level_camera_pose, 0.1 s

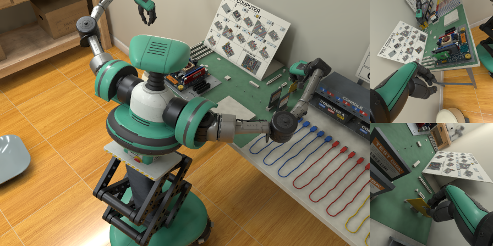R 514 1038 1209, 27 91 30, -66 -5 75, 0, tips 15 39 124, 23 51 126, 5 51 125, -10 40 58, -21 40 53. L -199 941 1565, 0 100 1, -94 -1 34, 6, tips 15 -37 125, 23 -57 126, 6 -57 125, -10 -40 66, -21 -39 60. Base. Camera 1964, -1 74 67, 100 1 0
R628759552527591530434495575000t500500500i500500500m500500500r500500500l500500500 L450735641500600501406499534006t500500500i500500500m500500500r500500500l500500500 B500500500

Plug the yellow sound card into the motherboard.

R627756552527591530434495575000t501514494i498493497m500494497r500501498l500501498 Lm500499501
